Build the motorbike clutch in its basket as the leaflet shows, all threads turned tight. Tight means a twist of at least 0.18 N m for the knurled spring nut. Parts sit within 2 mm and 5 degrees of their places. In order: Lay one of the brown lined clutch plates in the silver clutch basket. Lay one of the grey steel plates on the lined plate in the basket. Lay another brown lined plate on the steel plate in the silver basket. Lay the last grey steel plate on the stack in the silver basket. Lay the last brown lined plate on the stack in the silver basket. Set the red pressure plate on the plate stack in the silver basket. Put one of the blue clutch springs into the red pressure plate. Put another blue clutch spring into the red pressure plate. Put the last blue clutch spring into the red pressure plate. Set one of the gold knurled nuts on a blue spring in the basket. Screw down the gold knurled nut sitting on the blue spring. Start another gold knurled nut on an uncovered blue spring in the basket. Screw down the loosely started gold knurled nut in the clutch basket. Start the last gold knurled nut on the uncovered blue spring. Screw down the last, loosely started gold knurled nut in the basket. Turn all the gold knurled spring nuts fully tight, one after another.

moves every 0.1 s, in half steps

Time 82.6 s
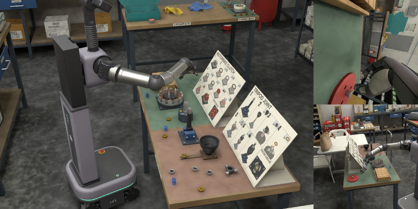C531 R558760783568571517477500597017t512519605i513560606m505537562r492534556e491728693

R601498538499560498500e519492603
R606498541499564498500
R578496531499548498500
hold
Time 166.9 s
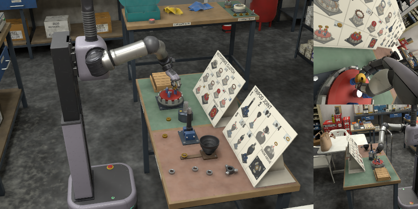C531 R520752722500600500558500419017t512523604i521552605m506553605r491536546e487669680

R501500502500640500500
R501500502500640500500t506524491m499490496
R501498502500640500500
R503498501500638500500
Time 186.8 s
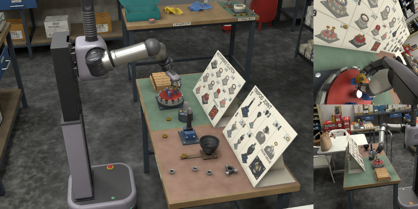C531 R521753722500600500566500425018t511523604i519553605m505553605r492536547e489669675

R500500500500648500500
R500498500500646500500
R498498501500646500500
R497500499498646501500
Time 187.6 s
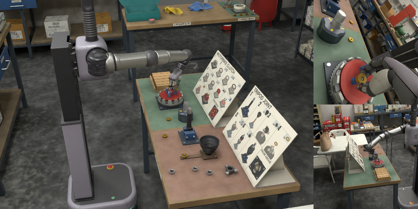C531 R521753722500600501426501433017t508524604i519553605m505554605r492536547e484691691

R498498501498602501500
R496498501500576500500
R497498503500560500500t509523492i498493497m500486494
R497498503499554498500
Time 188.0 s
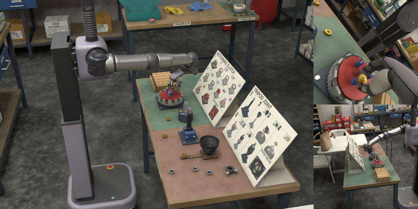C531 R521753721499600500402499478017t508524604i520552605m506555606r492537546e485693688

R497498505499552498500
R497498505499544498500
Rt510523492m498486494
R499498504
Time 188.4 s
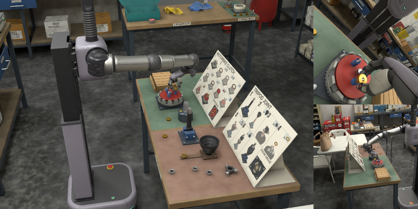C531 R520753721499600499400499503017t509524604i520552604m507555605r492537546e488692680

hold
hold
Rt507518494i499495498m498489495
Rt502506499i500498500m499496499
R499498504501500497500t500499500i500501500m500501500
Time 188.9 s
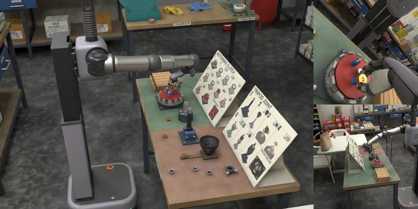C531 R521753721499600499400499505018t510524604i520552604m506555606r492537546e488692680

Rt500498500i500502500m501502500
Rt500497500i499503500m501503500
Rt500496500i500504500m500504500
Rt501490500i500511500m500509500r500499504
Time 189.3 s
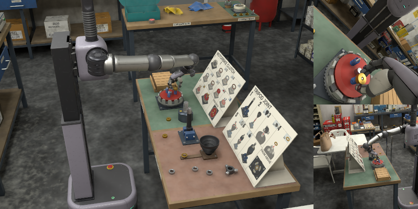C531 R521753722500600500400500505026t510520604i520557605m506560606r492536546e489692680

Rt502492500i500513500m499507499r500497505
Ri500508500r500498506
Ri500502500r500499505
Rr500500504
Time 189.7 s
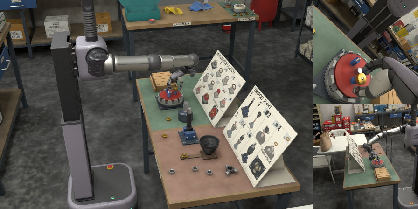C531 R521753722500600500400500505041t512513604i520567605m506566605r492534553e489692680

Rt501500500
R496496499500492500500
R492476496500456500500r500500501
R488458496500416500500
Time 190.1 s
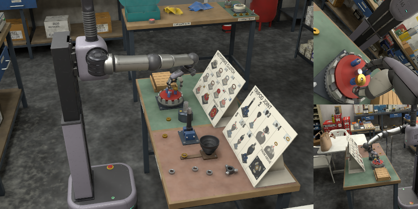C531 R520752721500600500400500498041t513513604i520566605m506566605r492534555e488692680

R489460497500384500500
R491474499498368501500
R494488500498364501500
R498494501498362501500
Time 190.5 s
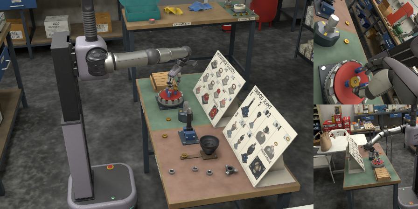C531 R519747721501600500430501429041t513513604i520566605m506566605r492534556e487687686

R498496501498362501500e502442493
R498498501498362501500
R497498499498362501500
R497500499498362501500
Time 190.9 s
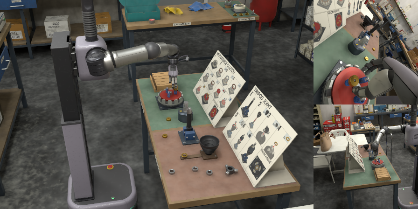C531 R520747721501600500501500400041t513513604i520566605m506566605r492534556e487677684

R497500499501362502500
R496498499501362502500
R496498499500362500500
R489498497500362500500
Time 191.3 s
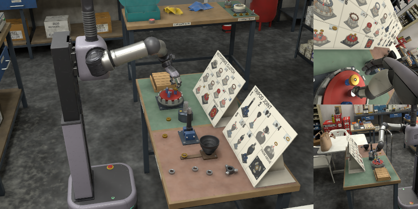C531 R520747721500600500563500423041t513513604i520566605m506566605r492534556e488667675

R460498480498362501500
R426496459498362501500
R407496436498362501500
R404498420501362502500
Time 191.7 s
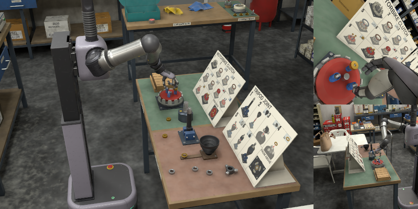C531 R510747714501600499600499499041t513513604i520566605m506566605r492534556e487657658

R414500404501362502500
R425500394501362502500e425476316
R440500387501362502500e410470340
R454502385501360502500
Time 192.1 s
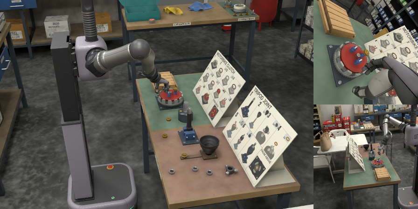C531 R499747696500600500572500569041t513513604i520566605m506566605r492534556e476652629

R470506388502360499500
R488514392500360500500
R513528403500362500500
R538544416496362501500e552528548
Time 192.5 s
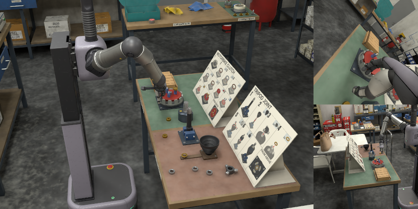C531 R498750680501600502502498600041t513513604i520566605m506566605r492534556e469647623

R562562433496362501500e584568571
R575570454496368501500
R560554476499404503500
hold
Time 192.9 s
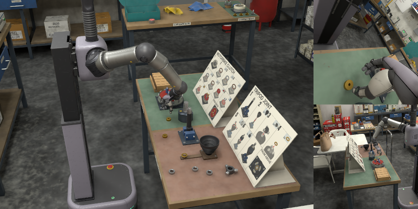C531 R508760672500600500443500582041t513513604i520566605m506566605r492534556e482658634

R510510499
hold
hold
hold
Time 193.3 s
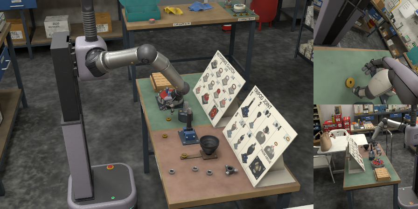C531 R509761672499600500436499577041t513513604i520566605m506566605r492534556e484661636

R499520503
R499540503499500498500
R499552503
R499552503
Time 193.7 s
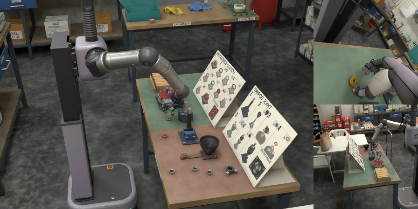C531 R509766672500600500436500577041t513513604i520566605m506566605r492534556e485664637

R498546501
R498538501
R498526501
hold
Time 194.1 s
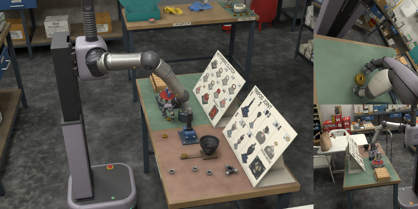C531 R509773672500600500436500577041t513513604i520566605m506566605r492534556e487670637

hold
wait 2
Rt500505500i500495500m500496500
hold
Ri500495500m500496500
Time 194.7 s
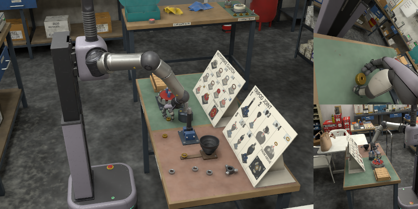C531 R509774672500600500436500577035t513516604i520563605m506563605r492534556e487670637

Rt500504500i500496500m500496500
Rt500504500i500496500m500496500
Ri500496500m500496500
Rt500504500i500496500m500496500
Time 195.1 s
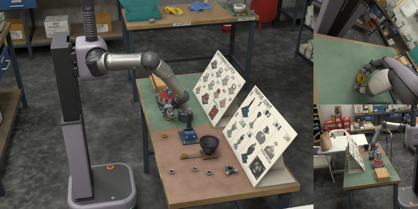C531 R509773672500600500436500577026t513520604i520558605m506558605r492534556e487670637

Rt500504500i500496500m500496500
Rt500504500i500496500m500496500
Rt500499500i500500501m500496500
Rt500506498i499498499m500498499r500500499
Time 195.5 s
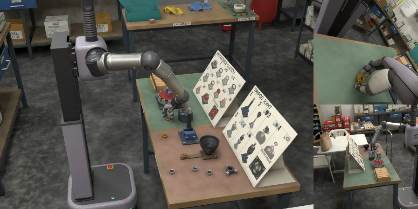C531 R509773672500600500436500577021t513521605i520555606m506555605r492534556e487670637

Rt501514496i499495498m499496498r500500497
Rt501517495i499493497m499495497
Rt501515496m500494497
Ri499493498m500493497r500500498
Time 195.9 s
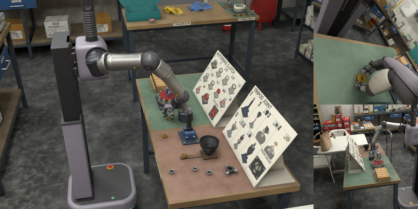C531 R509774672500600500436500577019t513524604i520555605m505555605r492534553e487670637

Rr500500498
Rr500500498
Rr500500498
hold
Rr500500498
R499494503
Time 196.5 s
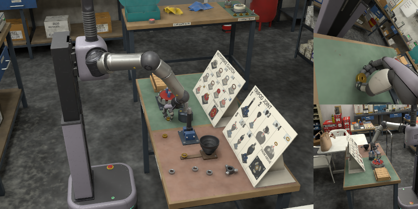C531 R509774672500600500436500577019t513524604i520555605m505555604r492534549e487670637

R499478503
R499456504498498501500r500501499
R497430511498490501500
R496410520500478500500
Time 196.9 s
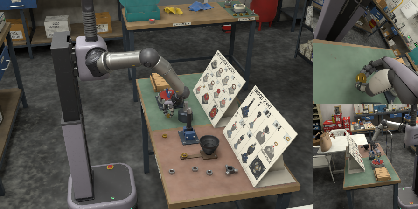C531 R509766673500600500434500575019t513524604i520555605m505555604r492535548e486666637

R498394532500468500500
R498390545500460500500r500501499e485432539
R497398560500456500500t501515495m500492497e490442554
R495416575500454500500t501517495i499492498
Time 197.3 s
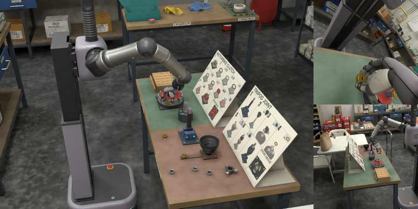C531 R509749680500600500419500559018t513524604i520555605m505555604r492536547e484655643

R496438592500454500500m500491497
R497458606498454501500
R497474619500454500500
R496488628500454500500
